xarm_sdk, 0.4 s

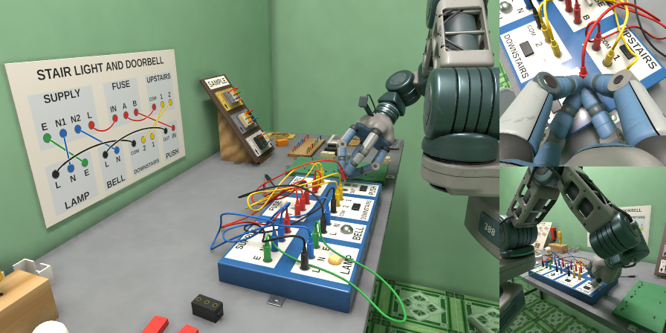R 274 -341 80, 68 32 -65, -12 -84 -53, 0, tips 0 -11 159, 14 0 159, 0 8 156, -10 0 157. Base. Camera 651 449 396, -16 -93 -33, -98 18 -5
arm.set_servo_cartesian([273.6, -340.8, 80.4, -140.8, -32.4, -31.6])
arm.set_gripper_position(0)
arm.move_thumb(0.0, -10.6, 159.0)
arm.move_index(14.1, 0.0, 159.4)
arm.move_middle(0.0, 7.6, 156.4)
arm.move_ring(-9.8, 0.0, 157.5)
base.move(0.0, 0.0, 0.0)

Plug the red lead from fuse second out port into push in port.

arm.set_servo_cartesian([270.3, -341.0, 73.0, -141.0, -32.4, -31.5])
arm.set_gripper_position(2)
arm.move_thumb(0.0, 7.4, 148.5)
arm.move_index(-11.9, 0.0, 143.4)
arm.move_middle(0.0, -10.8, 144.5)
arm.move_ring(10.5, 0.0, 144.6)
